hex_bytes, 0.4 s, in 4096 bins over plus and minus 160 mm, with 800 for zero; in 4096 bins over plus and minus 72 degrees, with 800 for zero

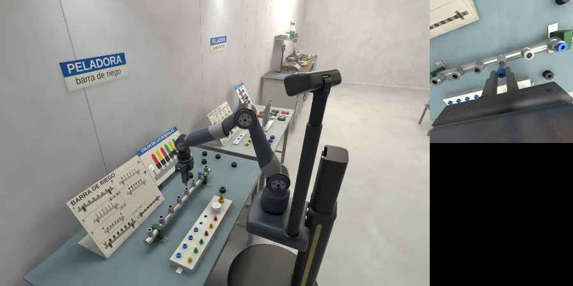R -163 764 1017, 0 100 -1, 43 1 90, 20. Base. Camera 925, 0 47 88, 100 1 0

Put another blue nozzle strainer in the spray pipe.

805808891800800800DF1800800800
